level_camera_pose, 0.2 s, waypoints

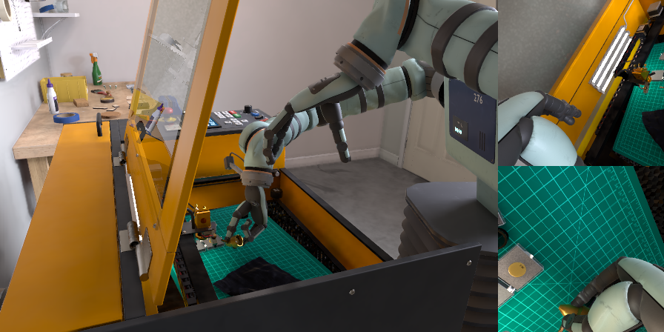R -30 417 675, -62 52 -58, 62 78 3, 2, tips 12 29 104, 13 50 105, 6 38 53. L 80 177 501, 0 100 0, 100 0 -4, 81, tips 13 10 103, 18 -89 104, 3 -90 105. Camera 459, 0 36 93, 100 0 0
R493604419438552442562578503002t500500500i500500500m500500500 L520544375500600500600500496081t500500500i500500500m500500500

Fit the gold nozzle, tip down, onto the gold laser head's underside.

R492604419432548445566572481000t502515494i502486495
